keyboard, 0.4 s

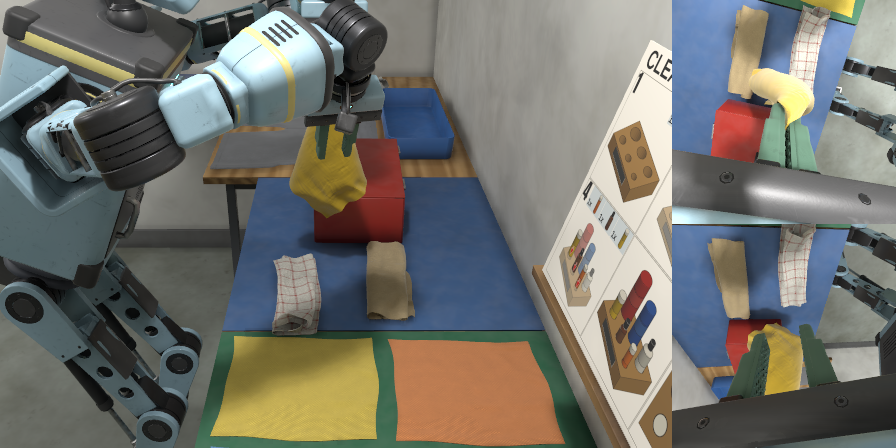R -4 392 946, -11 91 39, -96 0 -27, 30. L -3 336 1158, -1 99 -14, -100 -1 1, 2. Base. Camera 769, 0 48 87, 100 0 0

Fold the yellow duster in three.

L> x2
